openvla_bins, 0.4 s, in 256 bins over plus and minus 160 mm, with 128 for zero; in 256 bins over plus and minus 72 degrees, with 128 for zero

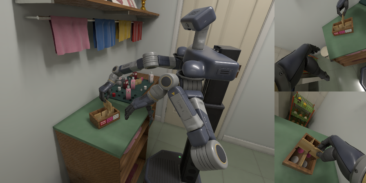R -239 66 1023, -11 92 38, -71 20 -67, 0, tips 16 40 124, 24 54 125, 6 54 126, -10 43 56, -22 42 51. L 12 124 676, -4 89 45, 98 12 -15, 96, tips 15 12 123, 21 -106 124, 4 -106 125, -13 -107 122, -28 -104 102. Base. Camera 678, 4 -89 -45

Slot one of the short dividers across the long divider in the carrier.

127 130 130 131 123 125 0 127 128 128 128 128 127 128 128 128 128 128 128 128 128 128 128 128 128 128 128 128 255 128 128 128 128 128 128 128 128 128 128 128 128 128 128 128 128 128 128
